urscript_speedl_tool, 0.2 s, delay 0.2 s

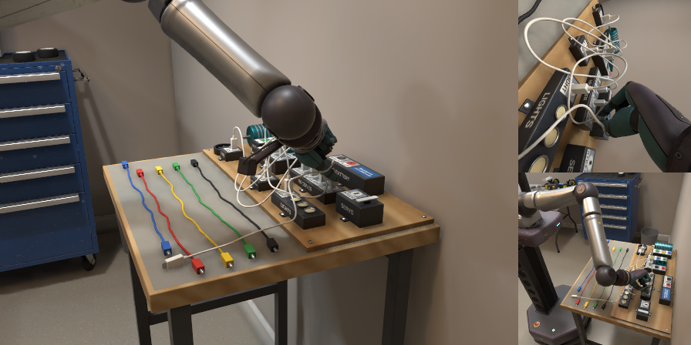R 121 308 837, 59 76 26, -25 -13 96, 0, tips 12 36 125, 16 54 126, 7 45 63, -10 43 55, -22 42 51. Base. Camera 1190, -1 34 94, 100 2 0

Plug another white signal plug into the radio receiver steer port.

speedl(in_tool([0.005, -0.002, 0.003, -0.04, 0.00, 0.12]), a=5)
rq_move(255)
set_thumb([0.000, 0.000, 0.000])
set_index([0.000, 0.000, 0.000])
set_middle([0.000, 0.000, 0.000])
set_ring([0.000, 0.000, 0.000])
set_little([0.000, 0.000, 0.000])
set_base([0.000, 0.000, 0.00])
